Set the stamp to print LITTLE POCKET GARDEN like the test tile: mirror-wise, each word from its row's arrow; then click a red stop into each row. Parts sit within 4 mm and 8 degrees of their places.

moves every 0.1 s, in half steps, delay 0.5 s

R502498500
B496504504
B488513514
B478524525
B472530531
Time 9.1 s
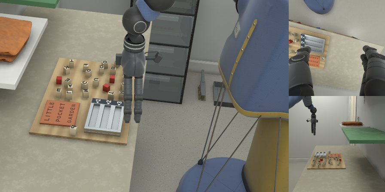C537 R513724539501600500512500401152t500408677i515590678m485590678e527616648

B473528530
B482519521
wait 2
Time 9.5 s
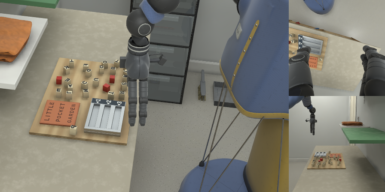C537 R519723534502600499514499401152t500408677i515590678m485590678e529616644

hold
hold
hold
R498498512500494500500t500507500i500494500m500494500
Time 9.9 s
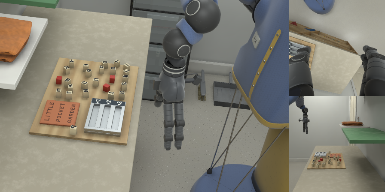C537 R540723513500600501522501402152t500408677i515590678m485590678e541616624

R484504533500486500500t500512500i500488500m500488500
R468508561500474500500t500511500i500489500m500489500
R459512584500462500500t500509499i500490499m500490499
R449516604500452500500t500507500i500489500m500489500e468484595
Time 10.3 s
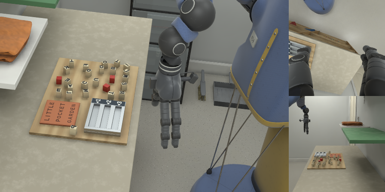C537 R538724515501600500521500402152t500408677i515590678m485590678e541616624

R445522617500446500500t500506500i500489500m500489500e472482604
R441528624499444502500t500506500i500488500m500488500e473486609
R441534624499442502500t500506500i500489500m500489500e474492605
R439540621502442501500t500507500i500489500m500489500e477498600
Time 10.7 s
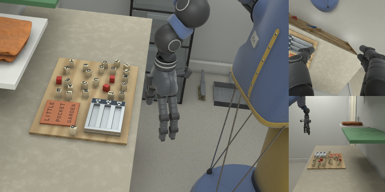C537 R534725523501600500535500406136t500420677i515578679m485578679e538615630

R440542620502442501500t500508500i500488500m500488500e481502595
R442544620502444501500t500509500i500488500m500488500e486502592
R441542622502444501500t500509500i500488500m500488500e491502591
R441542622502442501500t500509500i500488500m500488500e492506587
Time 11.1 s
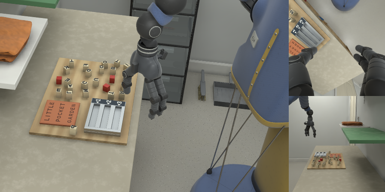C537 R521731548500600499569499427113t500428677i515564678m485564678e532612652

R440542620501442503500t500509500i500488500m500488500e495506584
R440544620501442503500t500509500i500488500m500488500e495510582
R440542620502442501500t500511500i500488500m500488500e481536595
R439540621502442501500t500511500i500488500m500488500e468566611
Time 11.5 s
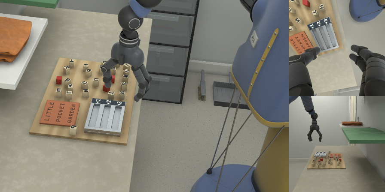C537 R508741575501600499593499462090t500438677i515550678m485550678e528611674

R439538623502442501500t500512500i500488500m500488500e467580620
R441532622502442501500t500512500i500494500m500494500e476580618
R442524618501444503500t500513500i500495500m500495500e488570607
R448518607501450503500t500513500e494562592
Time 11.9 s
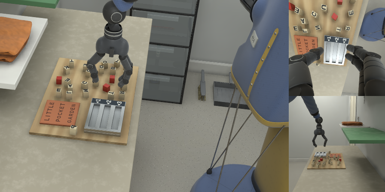C537 R495750601500600499600500504065t500449677i515536678m485536678e527612693

R456514593503456503500t500505499i500495499m500495499e498554575
R467508565503468503500t500516494i500486495m500486495
R482504538502480501500t500505499i500497499m500497499
R493498515502490501500t500514495i500492497m500492497
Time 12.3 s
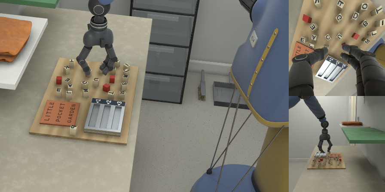C537 R482758627501600498589500545039t500464677i515525678m485525678e522627718

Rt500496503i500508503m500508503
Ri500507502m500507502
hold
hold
